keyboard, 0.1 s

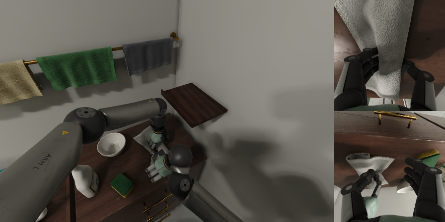R -36 617 289, -34 90 26, -75 -10 -65, 69, tips 0 -44 145, 23 43 146, 0 43 146, -23 43 147. L -45 683 457, -2 100 5, 88 -1 48, 44, tips 0 34 145, 23 -28 147, 0 -28 146, -23 -28 146. Base. Head -8 42. Camera 706, 0 67 74, 100 0 0

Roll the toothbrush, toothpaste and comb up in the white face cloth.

L> x15
